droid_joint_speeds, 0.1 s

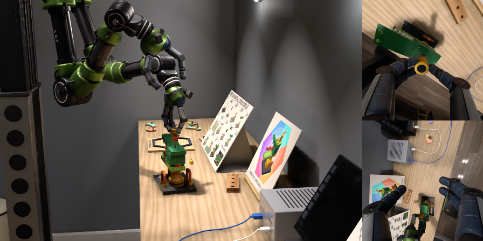R joints 46 2 140 37 -92 133, 424 -465 444, 33 -23 -92, -93 -26 -27, 65, tips 0 -42 145, 12 41 146, -12 41 146. L joints -47 19 84 6 -63 170, 459 -204 229, 0 0 -100, 55 -83 0, 19, tips 0 19 145, 12 -18 146, -12 -18 146. Torso joints 817. Base. Camera 327 -1887 650, 9 97 -23, 100 -9 -1

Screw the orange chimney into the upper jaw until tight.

[0.00, 0.00, 0.00, 0.00, 0.00, 0.00, 0.48, 0.000, 0.000, 0.000, 0.000, 0.000, 0.000, 0.000, 0.000, 0.000, -0.02, 0.00, -0.06, -0.01, 0.06, 0.01, 0.96, 0.000, 0.000, 0.000, 0.000, 0.000, 0.000, 0.000, 0.000, 0.000, 0.000, 0.000, 0.000, 0.00]
